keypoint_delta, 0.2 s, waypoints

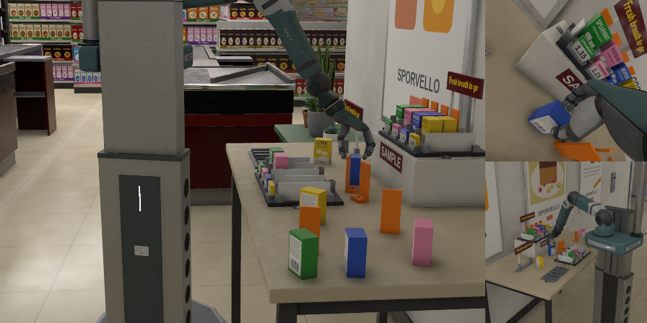R 338 420 1798, -2 98 -18, 99 -1 -16, 45, tips 15 17 125, 21 77 126, 4 77 125. Base. Camera 1348, 0 24 97, 100 -1 0

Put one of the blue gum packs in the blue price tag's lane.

R500506500505500499496500500t500499500i500499500m500500500 B500500500
